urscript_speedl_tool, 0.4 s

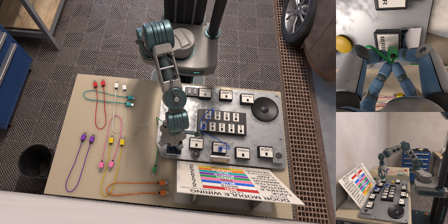R 22 994 279, -6 100 4, -79 -2 -61, 11, tips 0 -19 156, 23 0 157, 0 11 152, -10 0 152. Base. Camera 1074, 1 93 38, 100 -1 0

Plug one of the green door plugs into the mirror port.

speedl(in_tool([-0.002, 0.001, 0.002, 0.01, 0.05, 0.00]), a=5)
rq_move(255)
set_thumb([0.000, 0.024, -0.013])
set_index([-0.034, 0.000, -0.024])
set_middle([0.000, -0.032, -0.022])
set_ring([0.031, 0.000, -0.021])
set_base([0.000, 0.000, 0.000])
